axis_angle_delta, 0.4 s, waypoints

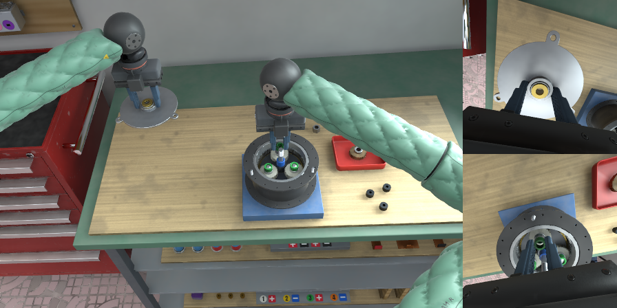R 711 -338 147, 0 0 -100, -11 -99 0, 19. L 857 -19 210, 0 0 -100, -11 -99 0, 43. Camera 57 -214 930, 64 0 -77, -10 -99 -8

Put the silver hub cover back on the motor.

right position: -0.1 0.1 -1.1; gripper: 0.0
left position: 0.0 0.0 0.1; gripper: 3.3
